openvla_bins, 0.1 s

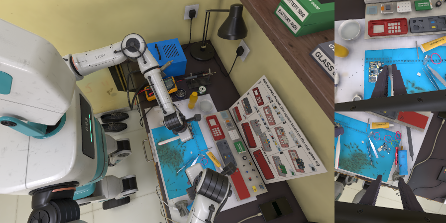R 99 283 630, -2 44 90, 42 82 -40, 45. L 116 108 889, 36 29 89, 35 84 -41, 11. Base. Camera 898, 2 -45 -89

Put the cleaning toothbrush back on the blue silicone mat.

128 128 128 128 128 128 91 126 134 128 128 136 141 0 128 128 128
